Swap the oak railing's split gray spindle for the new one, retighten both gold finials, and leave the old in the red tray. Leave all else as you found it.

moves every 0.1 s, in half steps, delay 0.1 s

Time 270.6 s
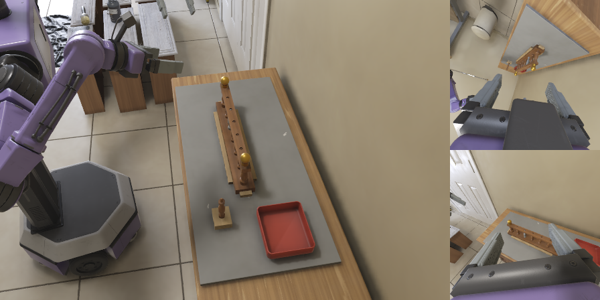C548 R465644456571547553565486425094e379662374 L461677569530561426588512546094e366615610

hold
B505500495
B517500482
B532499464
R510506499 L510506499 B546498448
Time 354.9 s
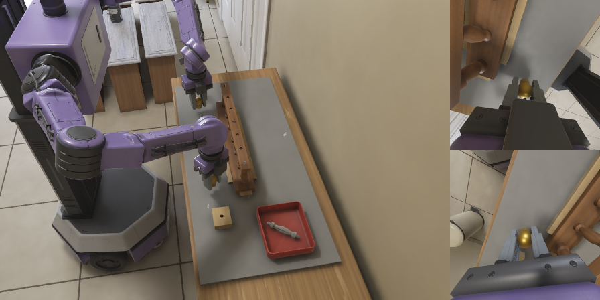C548 R490733427500600500570500571028e426646383 L477733513500600500407500464028e455656591

hold
L500498500
R500494500 L500494500
R503472501 L500472500
R503442501 L503444501
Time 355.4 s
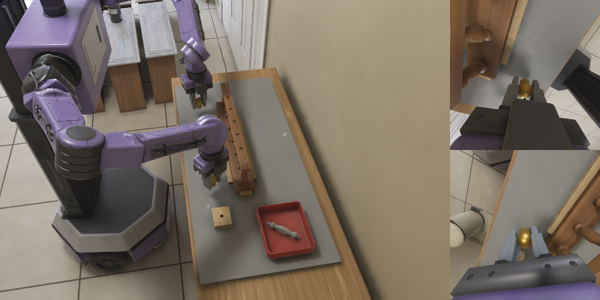C548 R490732427500600500570500571028e426646383 L477732513500600500407500464028e455655591

R510412503 L510412503
R521390505 L518392504
R543384507 L539384507
R565390510 L560390512
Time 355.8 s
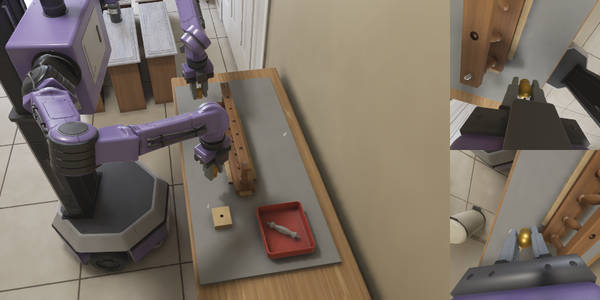C548 R492719427500600500570500571028e424642382 L479719513500600500407500464028e454650592

R586406513 L583406516
R600426516 L596424518
R594452517 L593452515
R578476514 L577476512
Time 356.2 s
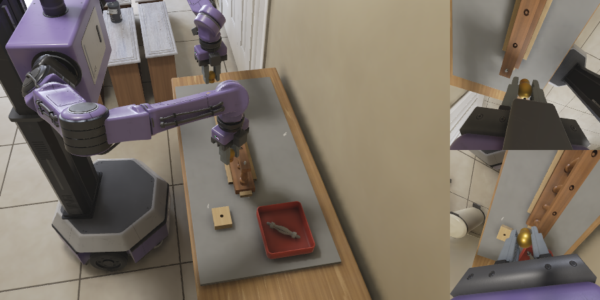C548 R505705429499600500570501571028e431636389 L491705515499600500407499464028e454642590

R555492510 L554492508
R534500505 L534498505
R518500502
R507500502 L507500502
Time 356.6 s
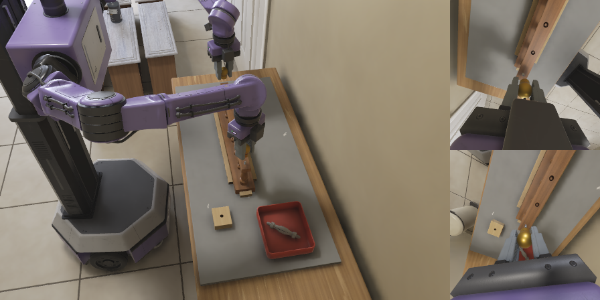C548 R514703430499600500570501571028e438634396 L500703517499600500407499464028e454641587

hold
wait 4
R499512498 L500512500
R497522499 L500524500
R497532499 L500532500
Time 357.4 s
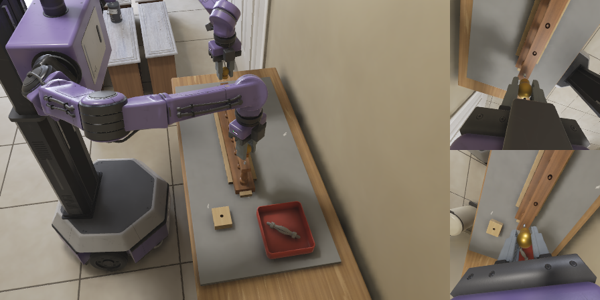C548 R514704430500600500570500571028e439634396 L500704517500600500407500464028e455641587

R497534499 L500532500
R499530498 L500528500
R500524500 L500524500499500498500
R500518500 L498520501
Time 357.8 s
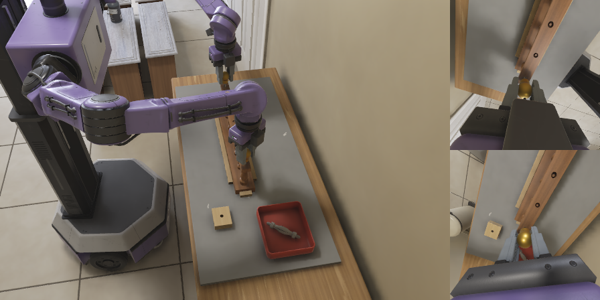C548 R514708430500600500570501571028e439636396 L501708517500600500407500464028e455644587

R500516500 L498518501
R500514500 L500514500
R500512500 L500514500
hold
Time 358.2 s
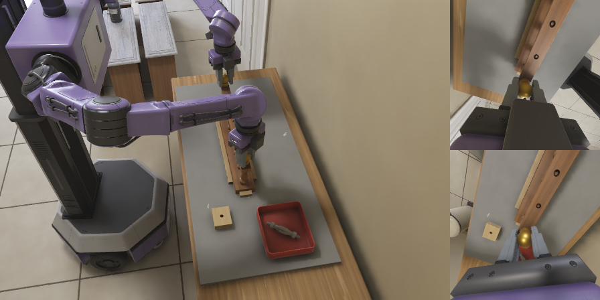C548 R514712430500600500570500571028e440637396 L500711516501600500407501464028e455645587

hold
R500504500500500500500
hold
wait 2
R500504500500546500500e498510494 L501504502500546500500
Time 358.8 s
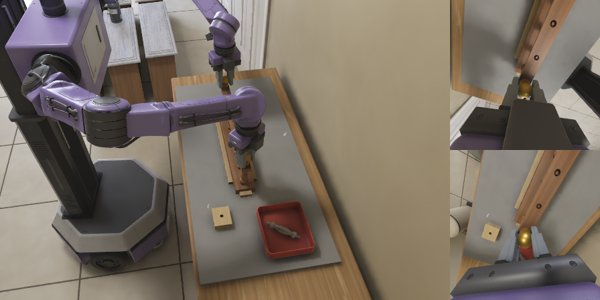C548 R514712430500600500570500571028e440638396 L500712516501600500407500464028e455646587

R500504500500594500500 L501504502500592500500
R500504500500634500500 L501504502500632500500
R500504500500650500500 L501504502502650499500
R500504500500654500500 L501504502502656499500
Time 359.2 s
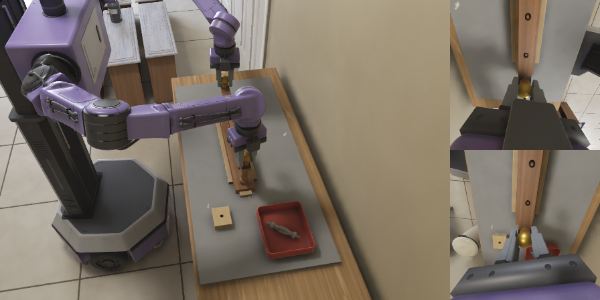C548 R514712430500600500594500533028e440639395 L500712516500600500400500508028e455645587

R500504500500656500500 L501504502502658499500
R500504500500656500500 L501504502500658500500
R500504500500658500500 L501504502500658500500
R500504500500658500500 L503504501500656500500
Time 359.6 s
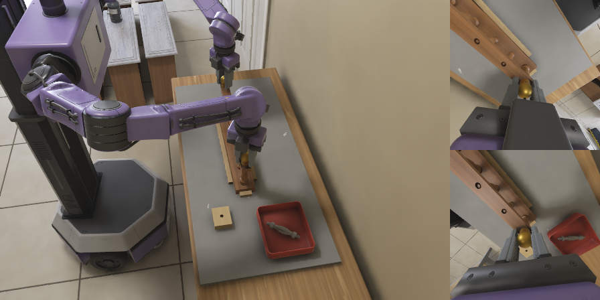C548 R514712430500600500588500453028e440640395 L500712516500600500439500580028e455642586

R500504500500658500500 L503502501502656499500
R500504500500658500500 L503502501500658500500
R500504500500658500500 L502502499500658500500
R500504500500658500500 L502502499499658498500
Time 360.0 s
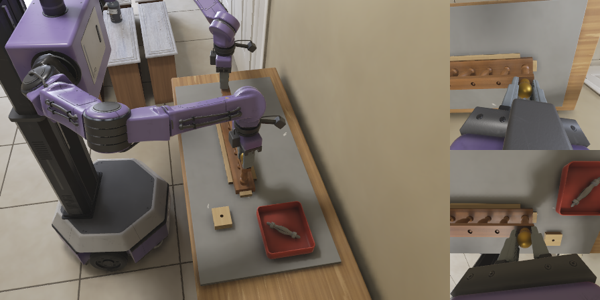C548 R514712430500600500524500403028e440641395 L500712517500600500518500598028e455641585

R500504500500658500500 L502502499499658498500
R500504500500658500500 L502502499499658498500
R500504500500656500500 L502502499500658500500
R500504500500656500500 L501502497500656500500
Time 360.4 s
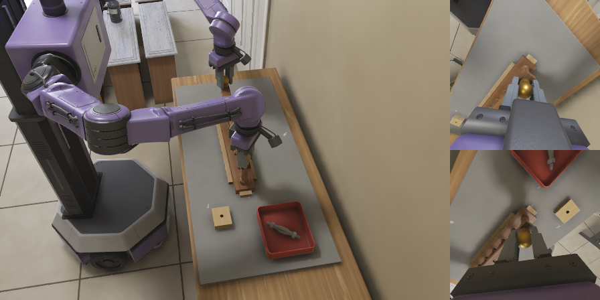C548 R514712430500600500443500418028e440641394 L500712517500600500586500552028e455639585

R500504500500658500500e500516496 L501502497500656500500
R499502498500658500500 L501502497499656498500
R499502498500658500500 L501502497499656498500
R499502498500658500500 L499502498499656498500
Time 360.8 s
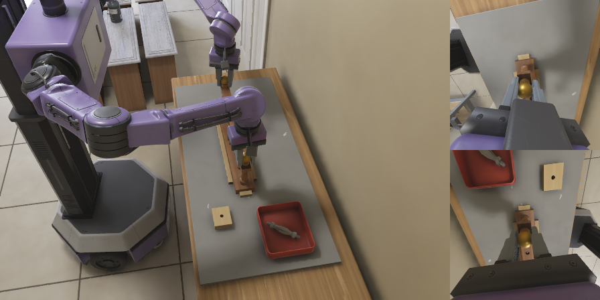C548 R514712430500600500401500487028e440643394 L500712517500600500596500471028e454638584

R500502500500650500500 L499502498500648500500
R500502500500610500500 L499502498500610500500
R500502500500564500500 L499502498500566500500
hold
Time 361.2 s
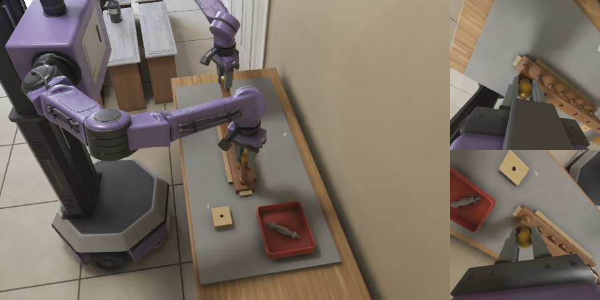C548 R514712430500600500417500556028e440645393 L500712517500600500553500415028e454637584

hold
hold
hold
R499504498500454500518 L499502498500452500518
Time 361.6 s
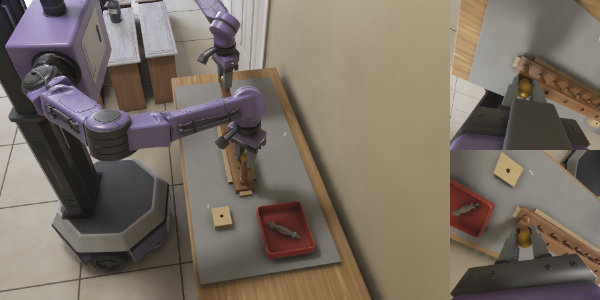C548 R514712430500600500422500562028e440645393 L500712517500600500546500411028e454637584

R499504498500408500500 L499502498500406500500
R500502500500368500500 L500502500500366500500
R501498502500352500500 L501500502499352498500
R501498502500346500500 L501500502499346498500
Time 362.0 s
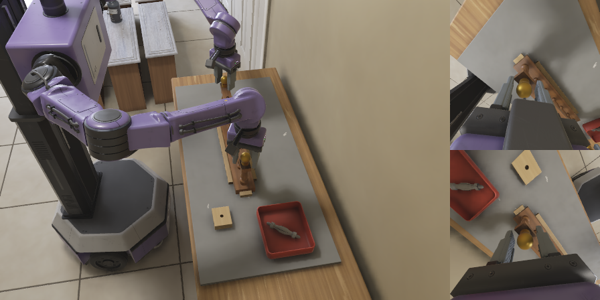C548 R514713430500600500402500521046e439644393 L500713516500600500581500441046e454637584

R500498500500344500500 L500500500499344498500
R500500500500344500500 L500500500498344501500
R500500500500344500500 L500500500498344501500
R500500500500344500500 L500498500500344500500
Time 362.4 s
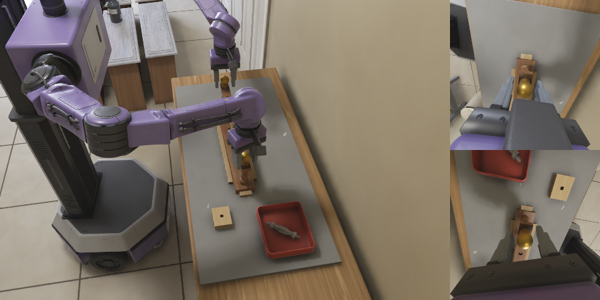C548 R514713430500600500419500442046e440643394 L500713516500600500598500520046e455638584

R500500500500344500500 L500500500500344500500
R500498500500344500500 L500500500500344500500
R500498500500344500500 L500500500500344500500
R500500500500344500500 L500500500500344500500
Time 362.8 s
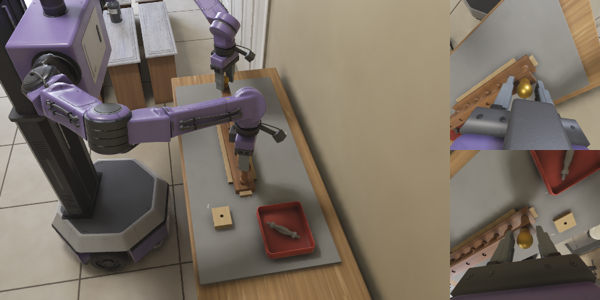C548 R514713430500600500489500401046e440641394 L500713517500600500551500586046e455640585

R500500500500344500500 L500500500500344500500
R500500500500344500500 L498500501500344500500
R500500500500344500500 L498500501500344500500
R500500500500344500500 L498500501500344500500
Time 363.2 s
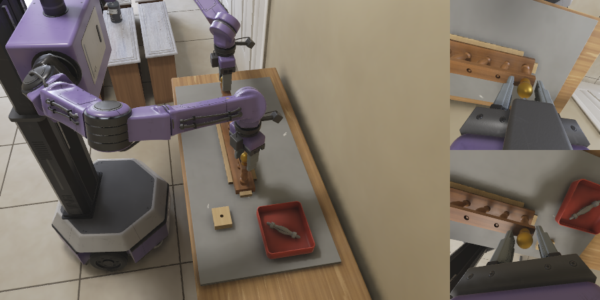C548 R514713430500600500566500425046e440640395 L500713517500600500470500595046e455641585

R500500500500344500500 L500500500500344500500
R500500500500344500500 L500500500500344500500
R500500500500344500500 L500500500500344500500
R498498501500344500500 L500500500500344500500
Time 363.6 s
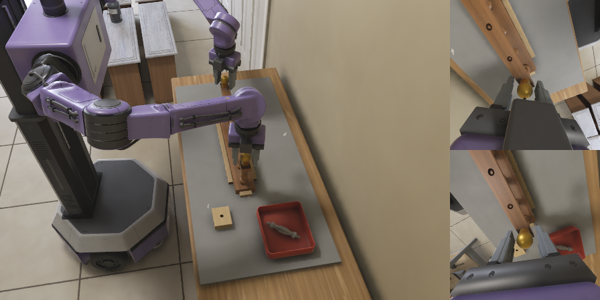C548 R514713430500600500600500499046e440639395 L500713517500600500409500542046e455643586

R498500501500352500500 L500500500500352500500
R500500500500390500500 L500500500500390500500
R500500500501436502460 L500500500500436500460
R500500500500472500460 L500500500500472500460
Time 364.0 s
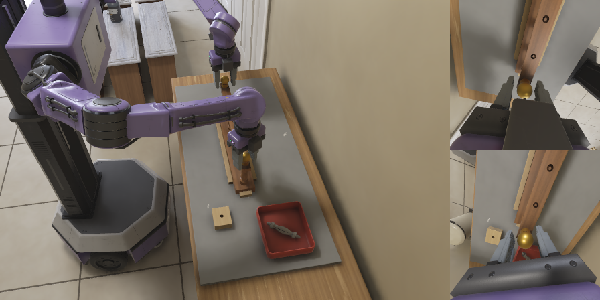C548 R514713430500600500575500566045e440638395 L500713517500600500404500471046e455645586

R500500500500498500468 L500500500500498500462
R500500500500544500500e499508496 L500500500500544500500
R500500500500592500500 L500500500500592500500
R500500500500630500500 L500500500500630500500
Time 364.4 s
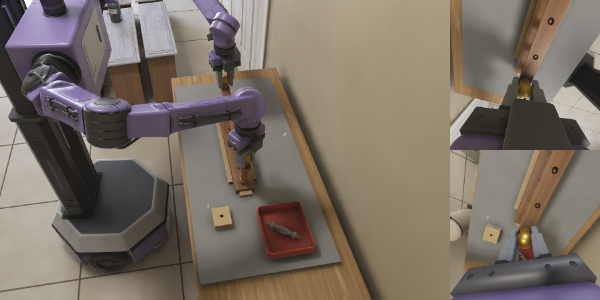C548 R514713430500600500577500563028e440638396 L500713517500600500403500474028e455645586

R500500500500648500500 L500500500500648500500
R500500500500652500500 L500500500500652500500
R500500500500654500500 L500500500500654500500
R500500500500656500500 L500500500500656500500
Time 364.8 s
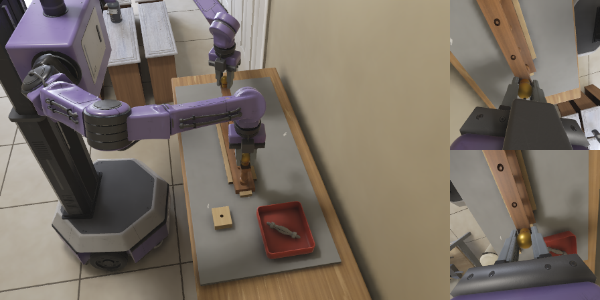C548 R514713430500600500600500492028e440639395 L500713517500600500412500548028e455643586

R500500500500656500500 L500500500500656500500
R500500500500656500500 L500500500500656500500
R500500500500656500500 L500500500500656500500
R500500500500656500500 L500500500500656500500
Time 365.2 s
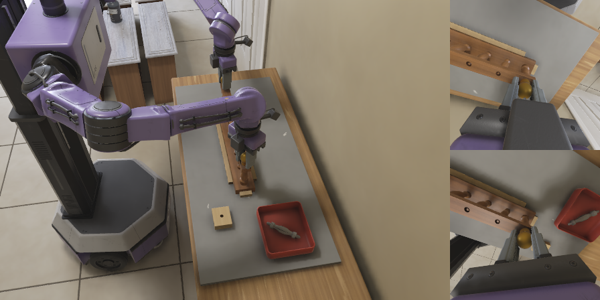C548 R514713430500600500561500421028e440640395 L500713517500600500477500597028e455641585

R500500500500656500500 L500500500500656500500
R500498500500656500500 L500500500502656499500
R500498500500656500500 L500498500502656499500
R502498499500656500500e498514494 L502498499500656500500
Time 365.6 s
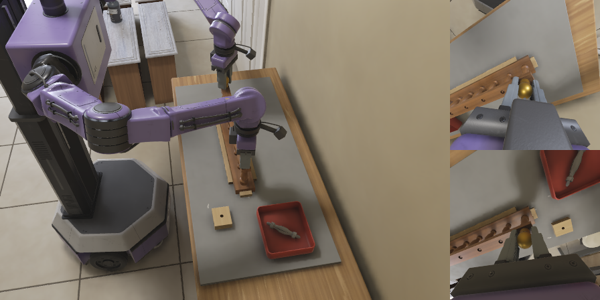C548 R514713430500600500482500402028e440641395 L500713517500600500557500582028e455640585

R502498499500656500500 L502498499500656500500
R500498500500658500500 L500498500500656500500
R500498500499658498500 L500498500499658498500
R500498500499656498500 L500498500499658498500
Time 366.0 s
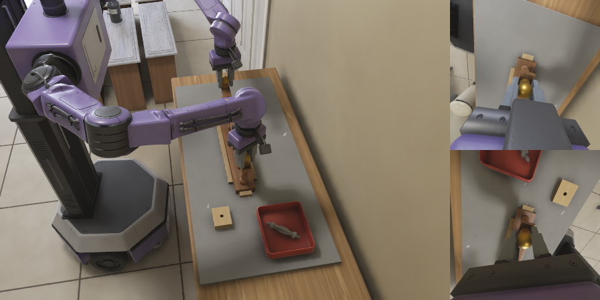C548 R514713430500600500415500448028e440643394 L500713517500600500599500513028e455638584

R500498500500656500500 L500498500500656500500
R500498500500656500500 L500498500500656500500
R500498500500648500500 L500498500500648500500
R500498500500610500500 L498498501499610498500
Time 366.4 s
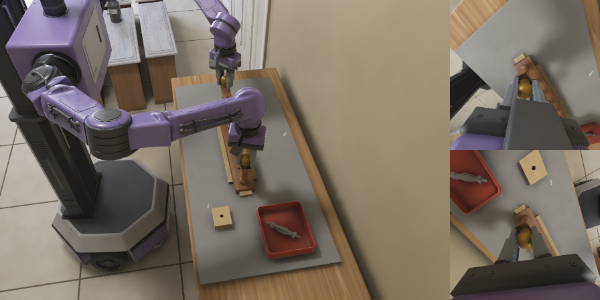C548 R514713430500600500404500528028e440644393 L501713517500600500576500435028e454637584

R498498501500564500500 L498498501499564498500
hold
hold
hold
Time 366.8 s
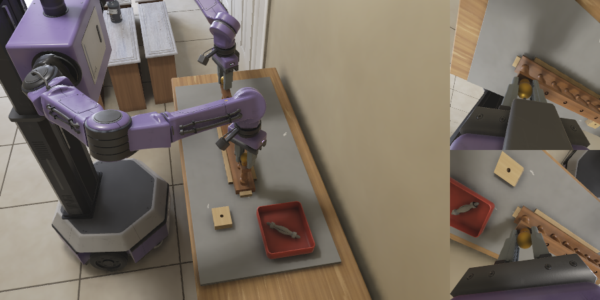C548 R514713430500600500421500561028e440645393 L500713517500600500547500412028e454637584

hold
R500498500500454500518 L500498500500454500518
R500498500500408500500 L500498500500408500500
R500498500500368500500 L498500501500368500500
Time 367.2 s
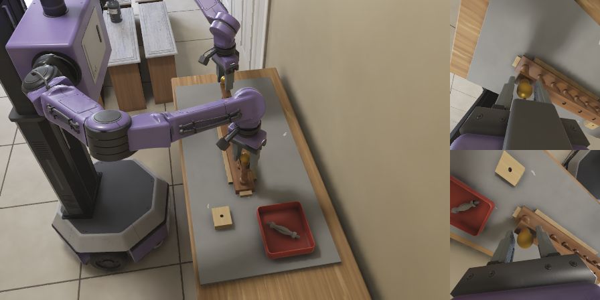C548 R514713430500600500416500554046e439645393 L500713517500600500555500416046e454637584

R500500500500352500500 L500500500500352500500
R498502501498348501500 L500500500500346500500
R498500501500346500500 L500500500499346498500
R498500501500344500500 L500500500499344498500
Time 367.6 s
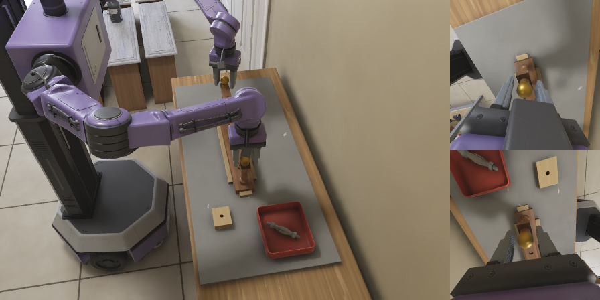C548 R514713430500600500402500480046e440643394 L500713517500600500598500479046e454638584

R500498500500344500500 L498500501499344498500
R500500500500344500500 L500500500500344500500
R500500500500344500500 L500500500498344501500
R500500500500344500500 L500500500498344501500
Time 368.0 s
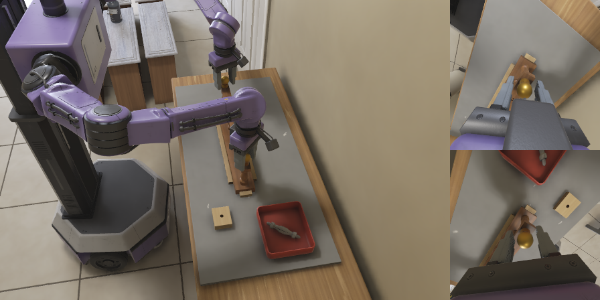C548 R514713430500600500449500414046e440642394 L500713517500600500581500558046e455639584

R500500500500344500500 L500500500500344500500
R500500500500344500500 L498500501500344500500
R500498500500344500500 L500500500500344500500
R500498500500344500500 L500500500500344500500
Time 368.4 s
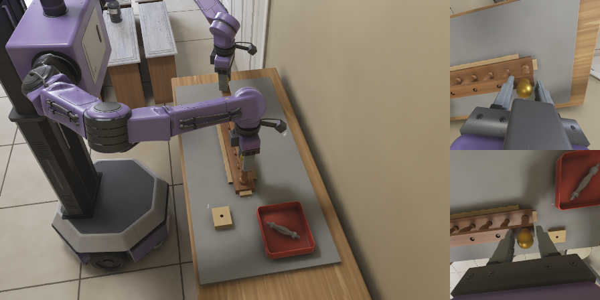C548 R514713430500600500530500405046e440641395 L500713517500600500511500599046e455640585

R500498500500344500500 L500500500500344500500
R500500500500344500500 L500500500500344500500
R500500500500344500500 L500500500500344500500
R500500500500344500500 L500500500500346500500
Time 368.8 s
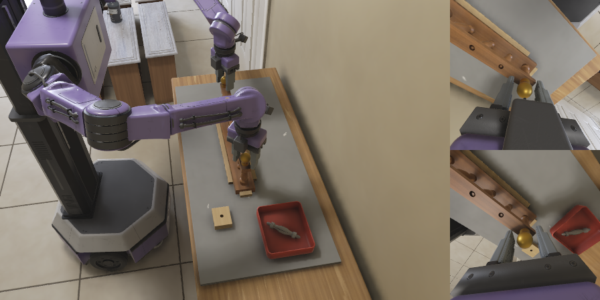C548 R514713430500600500591500458046e440639395 L500713517500600500434500575046e455642585

R500500500500344500500 L500498500500344500500
R498500501500344500500 L498498501500344500500
R498500501500352500500 L498500501500352500500
R500500500500390500500 L500500500500390500500
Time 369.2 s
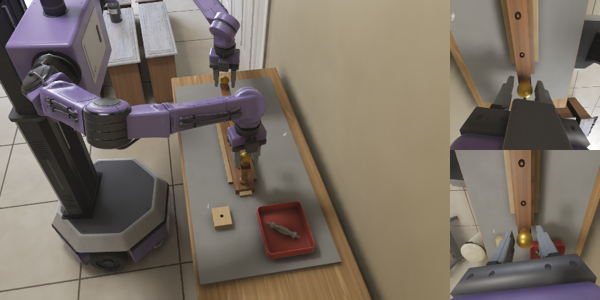C548 R514713430500600500592500540046e440638395 L500713516500600500400500501046e455643586

R500500500500436500460 L500500500500436500460
R500500500500472500460 L500500500500472500460
R500498500500498500462 L500500500500498500460
R500498500500544500500e501508497 L500500500500544500500
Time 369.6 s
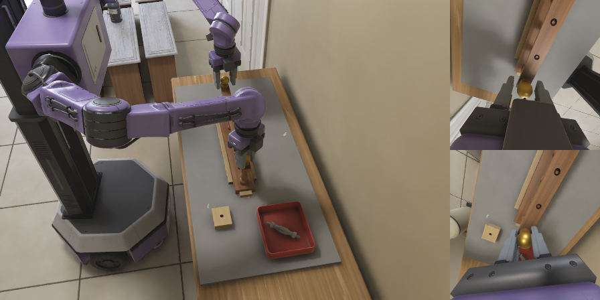C548 R514713430500600500571500571028e440638396 L500713516500600500407500464046e455645586

R500498500500592500500 L500500500500592500500
R500498500500630500500 L500500500500628500500
R500498500500646500500 L498498501500646500465
R500498500500652500500 L500498500500652500500
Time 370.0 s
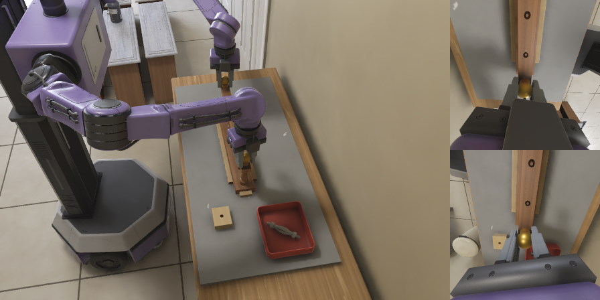C548 R514713430500600500591500541028e440639395 L500713516500600500400500500028e455644586

R500498500500654500500 L498498501500656500500
R500498500500656500500 L498498501500656500500
R500498500500656500500 L498498501500656500500
R498498501500656500500 L498498501500656500500
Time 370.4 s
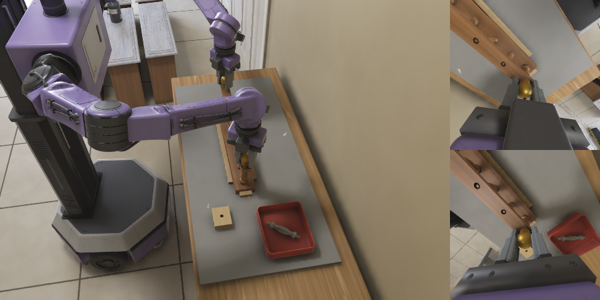C548 R514713430500600500588500452028e440640395 L500713516500600500440500580028e455642585

R498498501500656500500 L500498500500656500500
R498498501500656500500 L500498500500656500500
R498498501500658500500 L501498502500656500500
R500498500500658500500 L501498502500656500500
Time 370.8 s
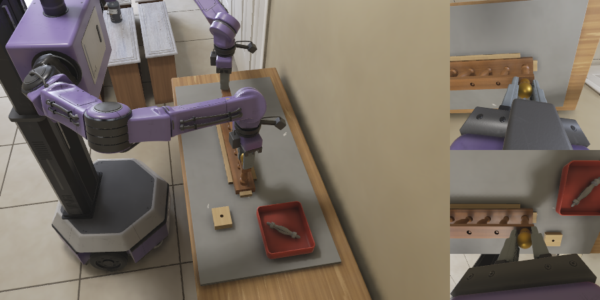C548 R514713430500600500524500403028e440641395 L500713516500600500518500598028e455640585

R500498500499656498500 L500498500500656500500
R500498500499656498500 L498498501500656500500
R500498500499656498500 L498498501499656498500
R500498500500656500500e498516494 L498498501499656498500
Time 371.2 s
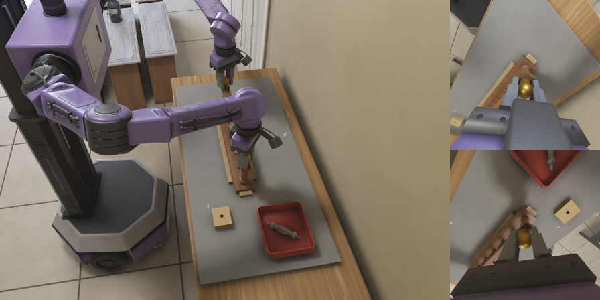C548 R514713430500600500443500418028e440641394 L501713517500600500585500552028e455639584

R500498500500656500500 L498498501500656500500
R500498500500656500500 L498498501500658500500
R500498500500656500500 L500498500500658500500
R498498501500656500500 L500498500499656498500
